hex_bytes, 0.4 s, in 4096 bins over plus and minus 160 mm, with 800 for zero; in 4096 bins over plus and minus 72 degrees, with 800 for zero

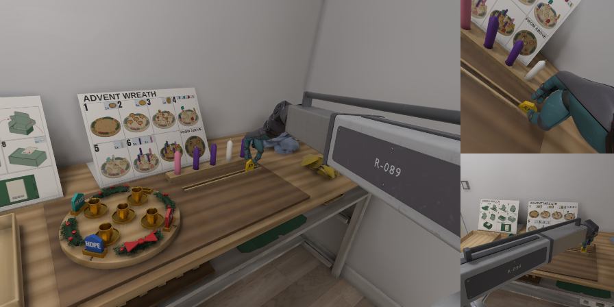R 119 421 859, 0 100 1, -61 -1 79, 21, tips 15 29 121, 23 65 123, 6 66 123, -8 31 78, -18 33 70. Base. Camera 493, 4 43 90, 100 -10 0

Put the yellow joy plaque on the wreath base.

8068048B3800800800D688018497F08007BD7FC8007BD7F08018047F580F7FC7F4800800800
